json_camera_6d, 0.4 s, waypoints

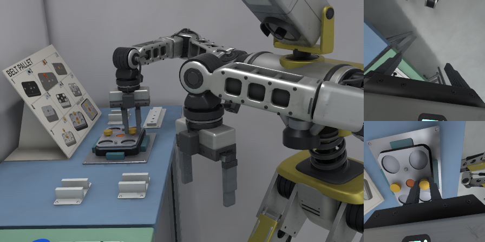R -143 23 1412, 5 95 32, 100 -5 -2, 24. L 45 119 871, 5 95 32, 59 23 -78, 110. Base. Camera 1373, -5 -95 -32
{"right": {"position": [-0.143, 0.023, 1.412], "rotation": [0.003, -0.319, 0.948, 0.999, -0.049, -0.019], "gripper": 0.024}, "left": {"position": [0.045, 0.119, 0.871], "rotation": [0.807, -0.228, 0.544, 0.588, 0.226, -0.777], "gripper": 0.110}, "base": [0.000, 0.000, 0.000]}

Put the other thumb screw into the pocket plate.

{"right": {"position": [-0.142, 0.023, 1.412], "rotation": [-0.192, -0.304, 0.933, 0.980, -0.109, 0.167], "gripper": 0.034}, "left": {"position": [0.045, 0.119, 0.871], "rotation": [0.807, -0.228, 0.544, 0.588, 0.226, -0.777], "gripper": 0.110}, "base": [0.000, 0.000, 0.000]}
